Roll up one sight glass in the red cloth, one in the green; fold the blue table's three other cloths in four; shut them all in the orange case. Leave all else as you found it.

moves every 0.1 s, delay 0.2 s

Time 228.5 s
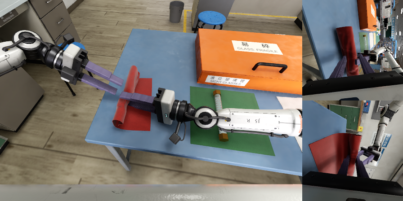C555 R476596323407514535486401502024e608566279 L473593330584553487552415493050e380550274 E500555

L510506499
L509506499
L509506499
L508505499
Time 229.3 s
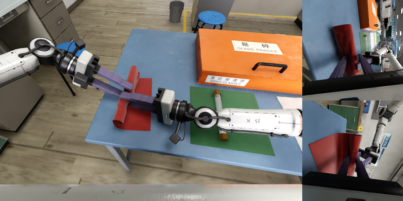C555 R476596323407514535486401502024e608566279 L481597329584553487552415492050e382553276 E500555

hold
hold
L500500500500500500492
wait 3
L500500500500500500492
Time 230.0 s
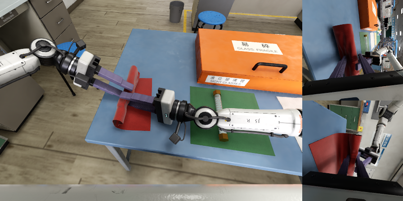C555 R476596323407514535486401502024e608566279 L481597329584553488552415492047e382553276 E500555

hold
L500500500500500500492
hold
L500500500500500500492
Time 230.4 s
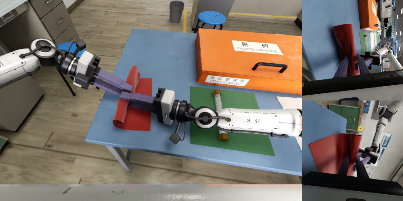C555 R476596323407514535486401502024e608566279 L481597329584553488552415492027e382553276 E500555

hold
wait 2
L500501500500499500492
hold
hold
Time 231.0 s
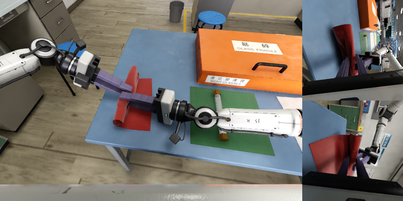C555 R476596323407514535486401502024e608566279 L481597329584553488552415492025e382553276 E500555

hold
hold
R500499500501500500515
hold
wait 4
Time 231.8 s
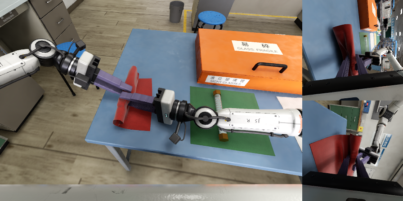C555 R476596323407514535486401502039e608566280 L481598329584553488552415492025e382553276 E500555

hold
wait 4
R500501500
hold
hold
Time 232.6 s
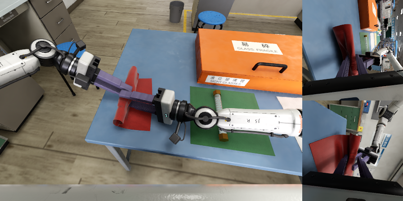C555 R476596323407514535486401502039e608566279 L481598329584553488552415492025e382553276 E500555

hold
R501500500
R503499499
R505499498e505499496
R507499498e506500494
R510498497e509500491
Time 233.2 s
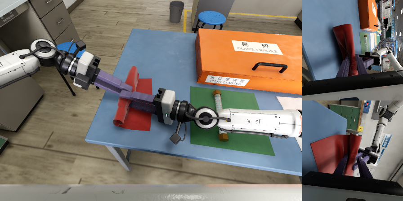C555 R476596323407514535486401502039e608566279 L481598329584553488552415492025e382553276 E500555

R513497495e511498490
R516496494499500499500e514495488
R518494493e516493486
R519494493500500499500e516493485
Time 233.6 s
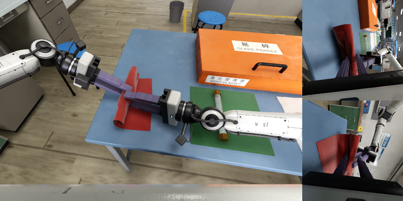C555 R481596321407514535486401502039e612565275 L481598329584553488552415492025e382553276 E500555

R517495493500500498500e515494485
R513496494e511496488
R508497496
hold
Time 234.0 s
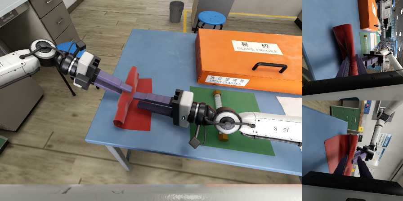C555 R489593318408516535484401503039e619562269 L481598329584553488552415492025e382553276 E500555

hold
hold
R500500500
hold
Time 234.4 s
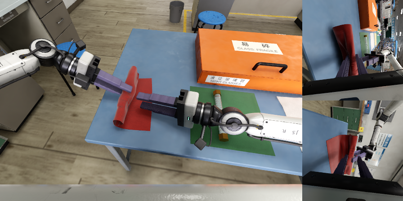C555 R491593317408517535483401503039e621562267 L481598329584553488552415492025e382553276 E500555

hold
Re500506495
Re500509493
R501499499e500509491 L500499500500500501500
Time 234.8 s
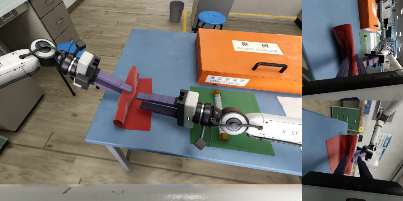C555 R491593317408516535483401503039e621562267 L481598329584553488552415492025e382553276 E500555

R504498498500499499500e502511486 L500500500501500503500
R509498497e503517477 L500500500501501506500
R515498496499499498500e505515473 L499500500501500510500
R521496495499499498500e509505473 L499500500502500513500
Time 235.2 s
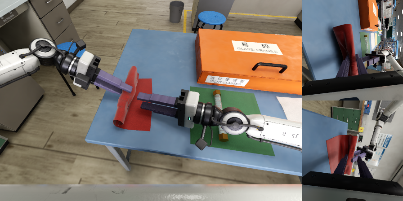C555 R492592317408517535482402503039e621569260 L481598329582556489555417492025e382551277 E500555

R524495493500498497500e512496476 L499500500502500515500
R524496492500498497500 L499501500502500517500
R524496493499498497500 L499500500502500517500
R522496493499498497500 L498500500502500517500
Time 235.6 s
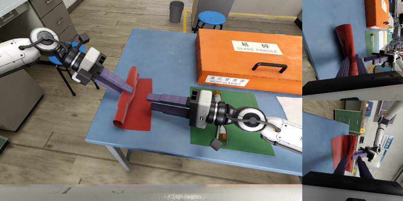C555 R500591315408521533479402503039e625569251 L480598329571569490568428490025e383546279 E500555

R519498494499499497500 L497500501503500517500
R517499496499499497500 L497501500503501517500
R516500496500499497500 L497501500502500517500
R515501497500499497500 L497501501502500517500
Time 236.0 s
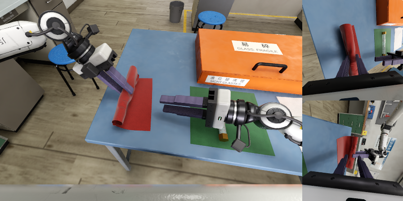C555 R510590312408526530474403504039e630563244 L480598329551586493585448487025e388539286 E500555

R514501497499499497500 L497500501503500517500
R514501497499499497500 L496500501503500517500
R514501496499498497500 L496500500502500517500
R514501497499498497500 L496501500502500517500
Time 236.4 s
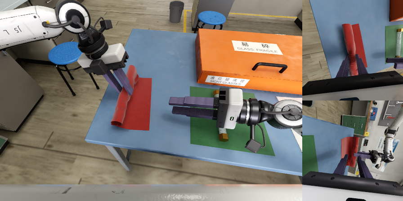C555 R517590310409530529470405504039e633558241 L478599330527596496595472486025e396532292 E500555

R512501498499499497500 L496502501503500517500e528484513
R511501497499499497500 L496501501503500517500
R510502497499498497500 L496501501503500517500
R510502498499498497500 L496502501502500517500
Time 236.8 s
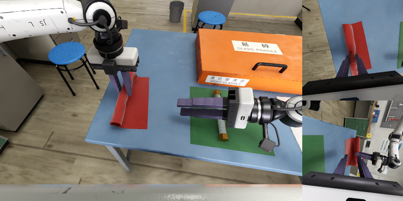C555 R522590309410535526465406505039e635552238 L476600330502600500599498485025e407526298 E500555

R509502498499498497500 L495502500502500517500
R509502498 L496501500503500515500
R508502498499499498500 L497500500503500513500
R506502498499499498500 L497500500502500510500
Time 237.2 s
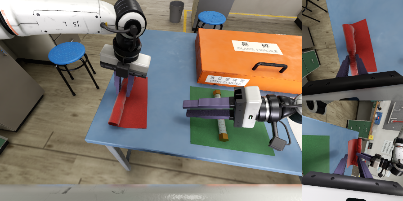C555 R527591307411539523461408505039e636549237 L474600330476597503596524486025e421522303 E500555

R504501500 L498500501501500507500
R502500500500500499500 L499500500500500504500
hold
hold
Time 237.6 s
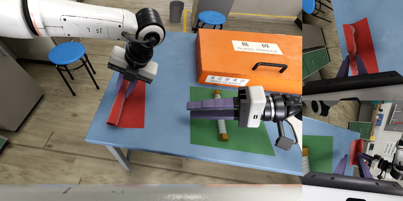C555 R529591307412542522459409506039e636547236 L473601331461592506591539487025e430521304 E500555

hold
L500501500
L499502500
L496505501
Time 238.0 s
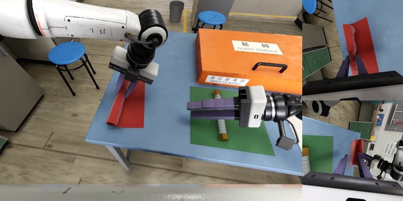C555 R530591307412542522458409506039e636546236 L473601330460591506590541487025e431521304 E500555

L495507501
L494509501499500499500
L494510501
L494510501500500499500
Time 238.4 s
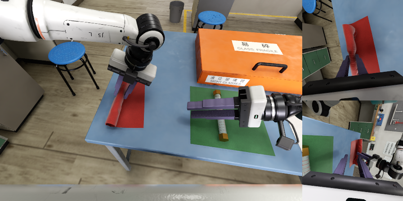C555 R530591307412542522458409506039e636546236 L472603331460591506590540487025e430522304 E500555

L495509500500500499500
L496507500500500498500
L497506500500500497500
L498505500499500497500
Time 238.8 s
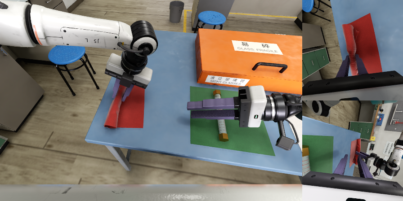C555 R530591307412542522458409506039e636546236 L469608331462592505591539487025e427525304 E500555

L499504500499500497500
hold
L500501500500500499500
hold
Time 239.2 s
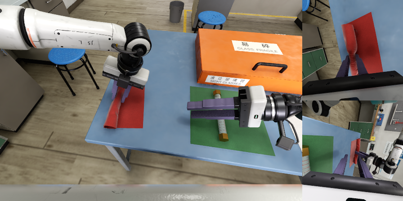C555 R530591307412542522458409506039e636546236 L468610331466594504593535486025e424526304 E500555

hold
hold
L500501500500500500511
hold
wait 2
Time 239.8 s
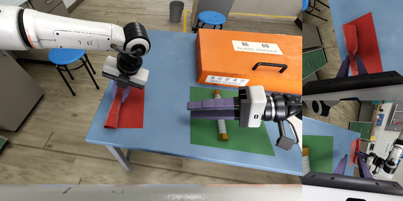C555 R530591307412542522458409506039e636546236 L468610331466594504593534486025e423526304 E500555

hold
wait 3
L501498500
L501496500
L502493500
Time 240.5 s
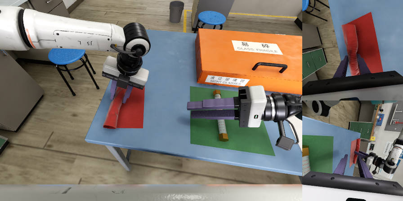C555 R530591307412542522458409506039e636546236 L468610331466594504593534486036e423526304 E500555

L504490500501500500503
L505487500501501499500
L505485499501501499505
L503486499501503497500
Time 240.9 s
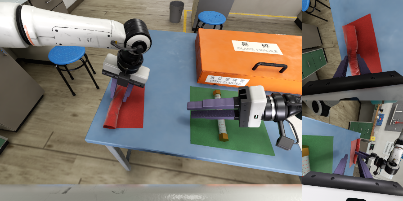C555 R530591307412542522458409506039e636546236 L469607331466594505593534486036e424525304 E500555

L502488500502506495507
L501488501503508493500
L500489500504510491511
L499491500505512489500
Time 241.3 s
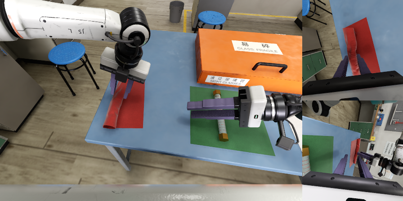C555 R530591307412542522458409506039e636546236 L471601331472596510594529481036e418521302 E500555

L499492501505512489505
L500492500505512489500
L501493500505513489505
L500495501505513489500
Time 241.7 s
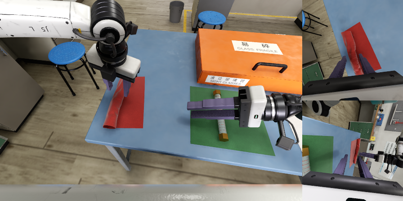C555 R530591307412542522458409506039e636546236 L471597331488597519593518468052e408520298 E500555

L500498501504512489506
L500499501504512489500
L500499500505512489505
L500499500505512489500
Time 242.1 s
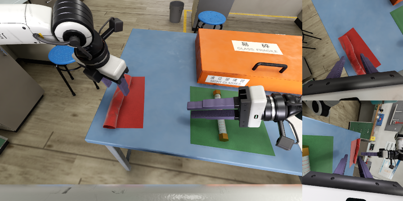C555 R530591307412542522458409506039e636546236 L471595331509596527587505452063e394523290 E500555

L500500500504513489506
L500499500504513489500
L500499500505512488505e480509476
L500498499505512488500
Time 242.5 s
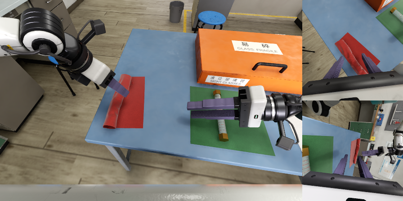C555 R530591307412542522458409506039e636546236 L471594331530591529577496436074e383528281 E500555

L500498499505513489507
L500499499505513489500
L500499500505512489507
L501501500505512489500
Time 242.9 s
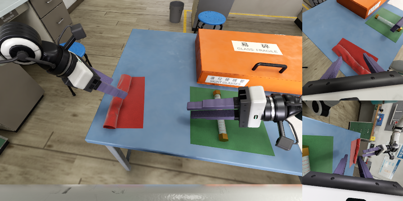C555 R530592307412542522458409506039e636546236 L471594331553580528559488420086e374533269 E500555

L502502500505513489508
L503504500505513489500
L504504500505513489507
L503505500505513489500
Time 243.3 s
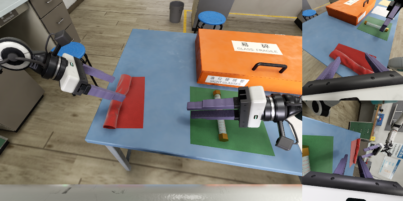C555 R530592307412542522458409506039e636546236 L471594331568570522544486411101e371537265 E500555

L503505500505512489508
L504505499506512489500
L504504499506513489507
L503504499505513488500
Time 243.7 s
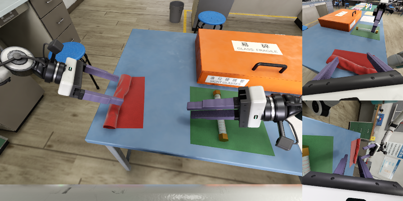C555 R530592307412542522458409506039e636546236 L473596331582556513524487404116e372544264 E500555

L502505499505513488505
L502505499505512489500
L502504499505511490500
L502505499505510491500
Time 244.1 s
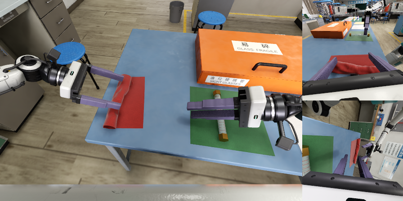C555 R530592307412542522458409506039e636546236 L474598331592540500503492400128e376553267 E500555

L501506499504508493500
L501506500502505496500
L500506500501502498500
L500505500
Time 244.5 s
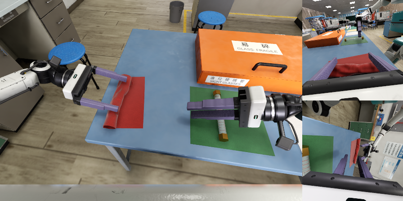C555 R530592307412542522458409506039e636546236 L475600330595527488488499401128e382560272 E500555

L500503500500500500500
hold
L500501500
hold
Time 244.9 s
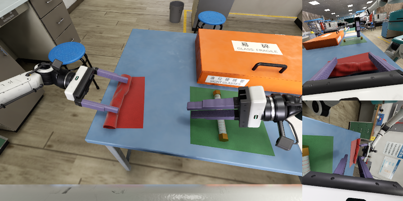C555 R530592307412542522458409506039e636546236 L475602330596526486486501401128e384562273 E500555

hold
L500501500
L500503500
L500504500
L500504499
L501503499
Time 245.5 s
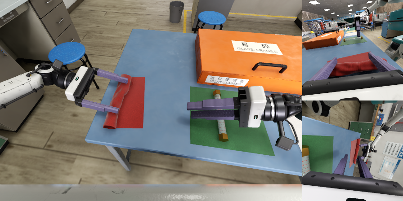C555 R530592307412542522458409506039e636546236 L475603330596526486486500401128e384562273 E500555

L503504500
L506505500
L508505499
L508506499
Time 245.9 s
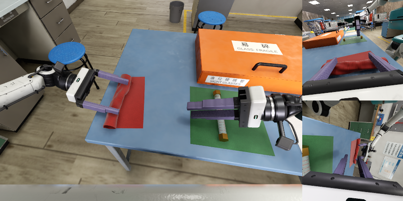C555 R530592307412542522458409506039e636546236 L476605330596525486486501401128e385564273 E500555

L509506499
L509504499
L509504498
L509504498
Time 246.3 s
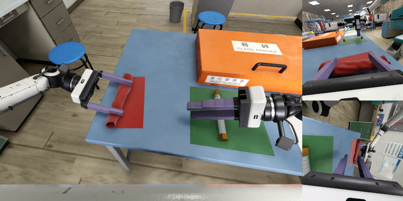C555 R530592307412542522458409506039e636546236 L479605330596525486486501401128e386564274 E500555

L510504498
L510504498
L510504498
L510505498
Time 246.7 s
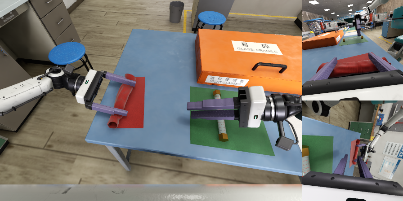C555 R530592307412542522458409506039e636546236 L483606329596526486486500401128e387565275 E500555

L510505498
L510505498
L510505498
L510505497
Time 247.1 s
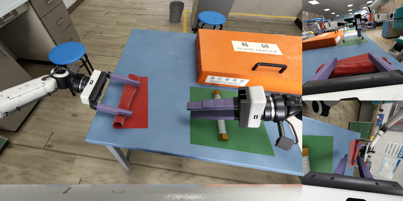C555 R530592307412542522458409506039e636546236 L487606329596526486486500401128e388566276 E500555

L510505497
L510505498
L510505498
L510505498
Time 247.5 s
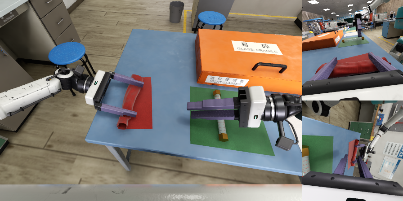C555 R530592307412542522458409506039e636546236 L491606328596526486486500401128e389566276 E500555

L510505498
L510505497
L510505497
L510505498
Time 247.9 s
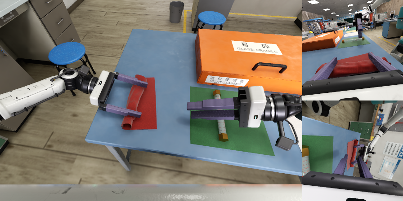C555 R530592307412542522458409506039e636546236 L495606328596526486486500401128e391567277 E500555

L510505498
L510505498
L510505498
L510505498
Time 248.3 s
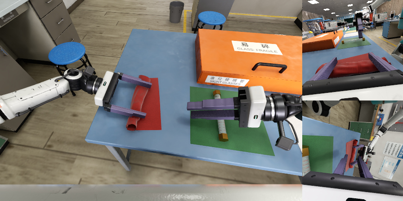C555 R530592307412542522458409506039e636546236 L498606327596526486486500401128e392568278 E500555

L510505498
L510505497
L510505497
L510505498
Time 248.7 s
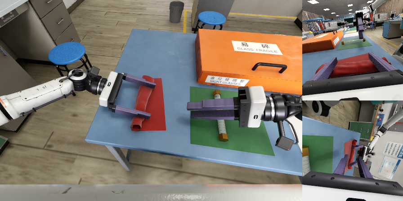C555 R530592307412542522458409506039e636546236 L503606327596526486486500401128e394569279 E500555

L510505498
L510505498
L510505498
L510505498
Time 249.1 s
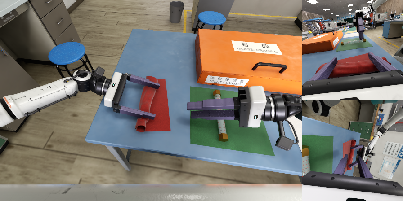C555 R530592307412542522458409506039e636546236 L506606326596526486486500401128e395569280 E500555

L510505498
L510505498
L510505498
L510505498
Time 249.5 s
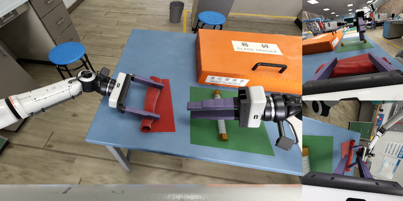C555 R530592307412542522458409506039e636546236 L510606325596526486486500401128e397570281 E500555

L510505497
L509505498
L507504498
L505504499
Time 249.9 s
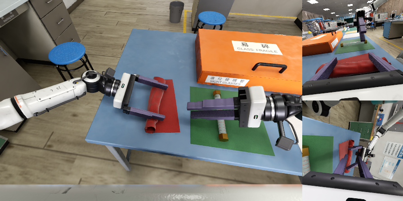C555 R530592307412542522458409506039e636546236 L515606325596526486486500401128e400571282 E500555

hold
hold
hold
hold
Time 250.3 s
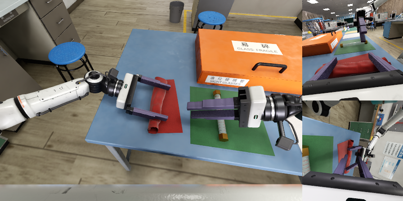C555 R530592307412542522458409506039e636546236 L516606325596526486486500401128e400571283 E500555

R500500501499500500503 L500502499
R500499501499499499500 L499499499500500500493
R499498500499499498500 L497493500499500500500
R499497501499499497505 L495487501498500500492
R497497502499498495500 L491482502496500500500
